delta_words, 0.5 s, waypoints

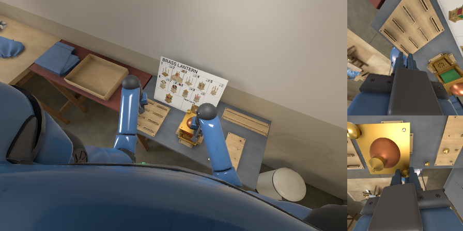R 128 759 282, 0 100 0, 96 0 -29, 24. L -180 759 419, 0 100 0, 98 0 17, 13. Base. Camera 948, 0 89 45, 100 0 0

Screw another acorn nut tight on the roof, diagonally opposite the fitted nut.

R left 1 near 1 cw 24 close 24 L right 0 B500500500
